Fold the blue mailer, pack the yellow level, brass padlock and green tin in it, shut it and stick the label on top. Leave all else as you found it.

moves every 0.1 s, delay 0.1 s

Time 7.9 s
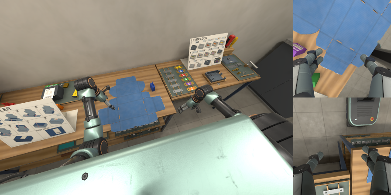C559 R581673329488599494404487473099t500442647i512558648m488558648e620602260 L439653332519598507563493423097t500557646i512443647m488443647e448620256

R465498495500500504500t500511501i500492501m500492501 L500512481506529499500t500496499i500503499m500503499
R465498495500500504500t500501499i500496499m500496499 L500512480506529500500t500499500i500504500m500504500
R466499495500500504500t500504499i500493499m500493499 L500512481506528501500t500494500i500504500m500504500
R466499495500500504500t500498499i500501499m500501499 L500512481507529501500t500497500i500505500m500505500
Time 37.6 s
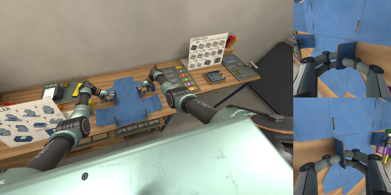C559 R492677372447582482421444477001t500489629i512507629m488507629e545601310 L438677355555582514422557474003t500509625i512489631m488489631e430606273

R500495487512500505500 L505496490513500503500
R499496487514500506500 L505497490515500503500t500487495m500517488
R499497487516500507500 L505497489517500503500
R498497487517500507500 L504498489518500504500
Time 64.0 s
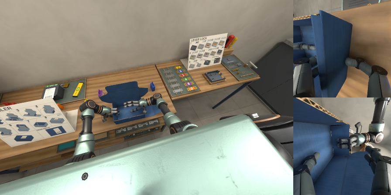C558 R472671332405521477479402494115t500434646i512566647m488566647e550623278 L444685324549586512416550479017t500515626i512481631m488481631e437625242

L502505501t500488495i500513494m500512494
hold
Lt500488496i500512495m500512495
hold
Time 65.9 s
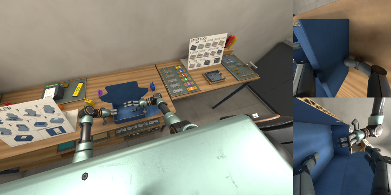C558 R472671332405521477480402494115t500434645i512566647m488566647e550623279 L443685326547582533415552492012t500513625i512484630m488484631e438626232

L499493504518501504500t500497498m500503498
L498493504518500504500i500503498
L498494504518500504500t500497498i500504498
L497494504517500504500m500504498
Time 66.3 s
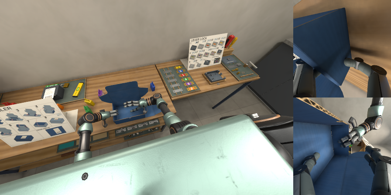C558 R472671332405521477480402494115t500434645i512566647m488566647e550623278 L443682328543573554412547506011t500512625i512484630m488484630e439627221

Rt500483495 L496495504516500504500t500497499
L495498503513500503500i500505497m500504497
L495502501508500502500i500506497m500505497
L494507500m500505496
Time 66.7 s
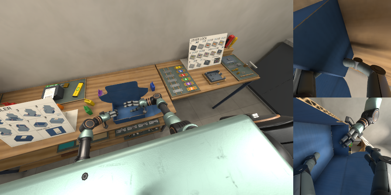C558 R471671332405521478480402494115t500434646i512566647m488566647e549623278 L441680329539561569410540516009t500510624i512484631m488484631e439626215

L494511500i500507496m500506496
L494515499t500501500i500507496
L496516499t500503501m500505496
L498517499m500505496
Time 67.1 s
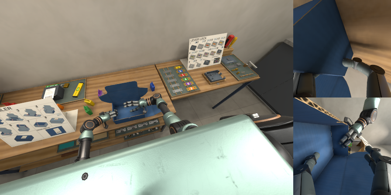C558 R471671332405520477481402493116t500433646i512566647m488566647e548623280 L440680330538560571409539515009t500509623i512483629m488484630e438626215

Rt500484493 L500517500t500504501i500506498m500504496
L501517500
R501510497 L501517500m500503497
Rt500485494
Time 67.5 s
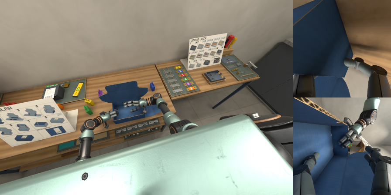C558 R471671333405520477481402493116t500433645i512566647m488566647e549623280 L441681331538561570409540515013t500514624i512483628m488484628e439627217

hold
Li500506499m500502499
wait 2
Rt500485495 Lm500502500
L500515499i500506500
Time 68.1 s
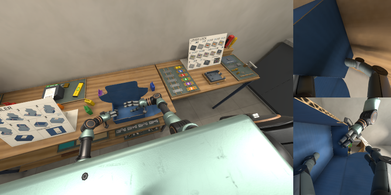C558 R471671333405521477481402493116t500433645i512566647m488566647e549623280 L441681331538561569410540515014t500514625i512483629m488483628e439627217

Rt500486495 L499508499
L497501499t500503500i500504500m500499500
L495496499i500503499
L494493499t500499500i500505499m500501500
L495497499t500499500i500505498
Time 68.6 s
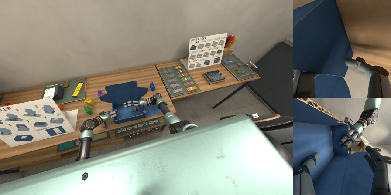C559 R471671332405521477480402494115t500434645i512566647m488566647e549623278 L441680330538561570409539515017t500516625i512483630m488482629e439626215

L496503500t500502505i500504499m500501500
L497508500t500501504i500504498m500502499
L497511499t500497501i500507496m500505497
L498514499t500490495i500512494m500511495
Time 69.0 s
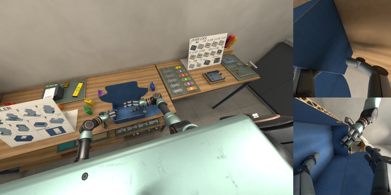C558 R471671332405521477480402494115t500434645i512566647m488566647e549623279 L440679330538559571409539516020t500517628i512481632m488479631e438626214

L499516499t500489494i500514493m500512494
L499517499t500496498i500510496m500508497
Rt500486496 L500518499t500502501i500508497m500506498
L502519499t500505503i500505498m500504499
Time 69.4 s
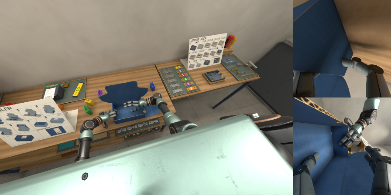C558 R471671333405521477480402493115t500434645i512566647m488566647e548623280 L440680331538559571410539516010t500508624i512482630m488482629e438626216

Rt500487496 L503519500t500508504i500502500m500501500
Lt500509504i500500501m500499501
L502517499
Lm500499501
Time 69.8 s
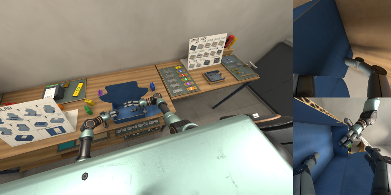C558 R471671333405521477480402493115t500434646i512566647m488566647e549623280 L441681331539561569410540515018t500516628i512479630m488482630e439627217

Li500505500
Li500506500
Li500507499
Li500509499
L500516498i500510499
hold
L502517499i500510498
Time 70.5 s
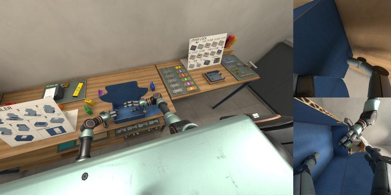C558 R471671333405521477480402493115t500434646i512566647m488566647e549623280 L441681331539561569410541515023t500520629i512478631m488481631e439627217

Rt500487495 L503518499i500511498
L503518499
Li500510498
hold
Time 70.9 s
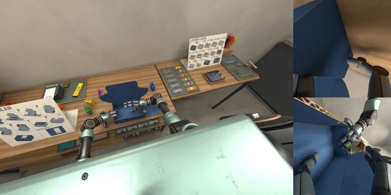C558 R471671333405521477480402493115t500434645i512566647m488566647e549623280 L441681331539561569410541514022t500520629i512480631m488481631e439627217

Li500510498
hold
Li500509497
L502518500
L503518501
L503518502
Rt500488496 L503519503i500507499
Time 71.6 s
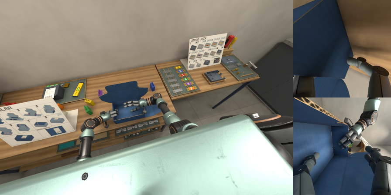C558 R471671333405521477480402493115t500434645i512566647m488566647e549623280 L442681331538562569410540514021t500519629i512483630m488481631e439627218

L503519503
hold
Li500507499
hold
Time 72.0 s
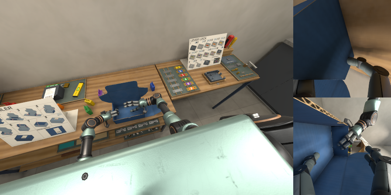C558 R471671333405521477480402492115t500434645i512566647m488566647e549623281 L442682332538562569409540514021t500520629i512482630m488481631e440627219

Lt500500501
Li500507499
Rt500488497
Lt500503500i500504499m500498500
L501518500505502499500i500503499
L501517500505502496500t500505500i500500499m500496500
L501517500506501495500t500503500i500500499
Rt500488496 L501517500506501495500t500503500i500499500m500496500
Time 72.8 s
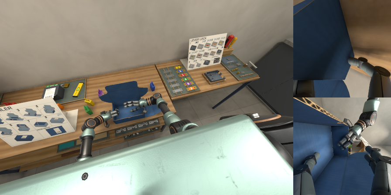C558 R471671333405521477480402493115t500434646i512566647m488566647e548623280 L442682332539560569410542514027t500523630i512479630m488479631e439627219

L501517499506502496500t500503500i500499500m500496500
L501517499505502495500t500503500m500496500
Rt500488495 L501517499505502495500t500504500i500501500m500496500
L501517499506502495500t500504500i500502500m500496500
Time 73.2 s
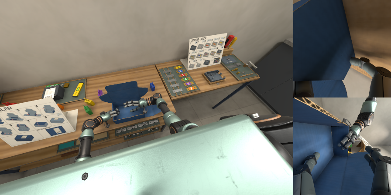C558 R471671333405521477480402493115t500434646i512566647m488566647e549623280 L442682332543556571414549514037t500527630i512471631m488474631e438627219

L502517499506502497500i500503500
L502517499505502498500
L502518498i500507500
Li500508500
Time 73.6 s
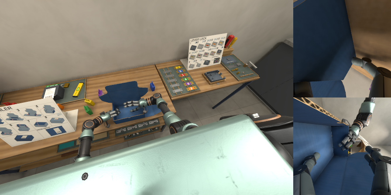C558 R471671333405521477480402493115t500434645i512566647m488566647e549623280 L443682333546553571416553515044t500530630i512467631m488471631e437627220

Li500509500
Li500510500
hold
Li500511500
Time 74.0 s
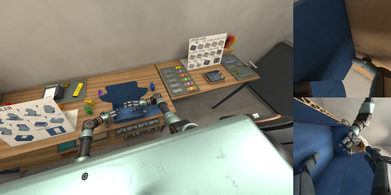C558 R471671333405521477480402493115t500434645i512566647m488566647e548623280 L443682333546553571416552516045t500531630i512468631m488471631e437627220

L502518498504501499500t500499500i500504500m500501500
L501517497504501501500t500496499i500504499m500503499
L500516497503501503500t500496499i500503499
Rt500489497 L500515497503501504500
L501514496503501504500
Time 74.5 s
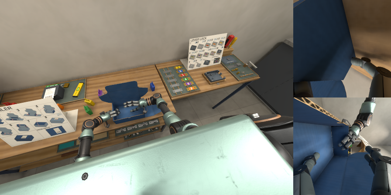C558 R471671333405521477480402493115t500434645i512566647m488566647e549623280 L442682332544555571414550515042t500528629i512466630m488473630e437627219

L501513496504502505500
L501512496504503506500
R500509497498499502500 L499510496503503506500
Rt500488496 L498508495503502506500
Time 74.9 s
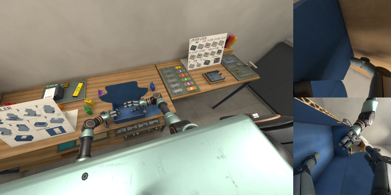C558 R471671332405521477480402493114t500434646i512566647m488566647e549623279 L442682332541559570411544515040t500527629i512466630m488473630e439627218

R500508497498499502500 L498506496503502504500
Rt500486496 L498503496
L498500496503502501500
Rt500485495 L499498496
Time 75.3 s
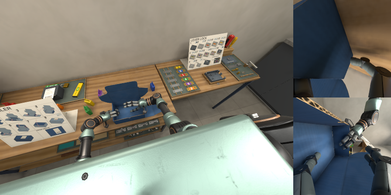C559 R471671332405523477478403493113t500436646i512566647m488566647e549623278 L441681331538561569409539515039t500527629i512468630m488473630e439627216

Lt500499500i500503500m500502500
Rt500484495 Lt500498500
Rt500484495 Lt500498499i500504499m500502499
Lt500497499i500504499m500502499
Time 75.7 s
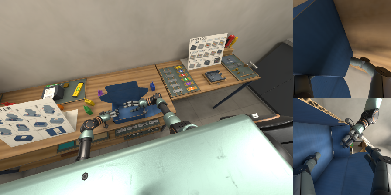C559 R472671332405523477478403494113t500436646i512566647m488566647e549623278 L441680330538560570409538517037t500526629i512470631m488474630e439626215

Rt500483494 Lt500497499i500505499m500503499
Lt500497499
Lt500497499i500505498m500503499
Rt500482494 Lt500497499i500506498m500504499
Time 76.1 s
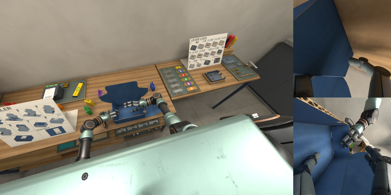C559 R472671332405523477478403494113t500435646i512566647m488566647e549623278 L441680330538560570409538517032t500523628i512472630m488476629e439626215

Lt500497499i500506498m500504499
Lt500496499i500506498m500505499
Lt500496500i500506499m500505499
Rt500482493 Lt500496500i500506499m500505499
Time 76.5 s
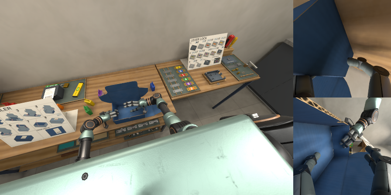C559 R471671332405522477479403494114t500435646i512566647m488566647e549623278 L441680330538560570409538517025t500519626i512475629m488479629e439626215

L498502500t500496499i500507498m500506498
Rt500481493 Lt500496499i500507498m500507498
Lt500496499i500508498m500507498
Lt500496499i500507498m500507498
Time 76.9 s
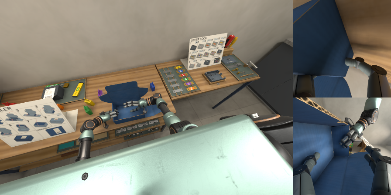C559 R471671332405522477479402493114t500435645i512566647m488566647e549623278 L441680330538560570409538516017t500514626i512479629m488482629e439626215

Lt500495498i500507498m500507497
Lt500496499i500505499m500506498
Lt500498500i500503500m500504499
R500509496498499502500 Lt500501500i500501500m500503499
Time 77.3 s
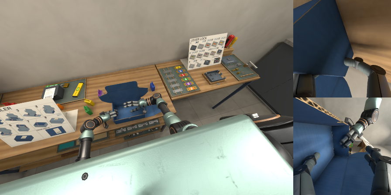C559 R471671332405522477479402493114t500434645i512566647m488566647e549623278 L441680330538560570409538516012t500513626i512483628m488484629e439626215

Lt500502501i500499501m500501500
R500508497 L497502501t500503501i500498501m500501500
R500507497t500481493 L496500500m500499500
L495499500t500499500i500503499m500503499
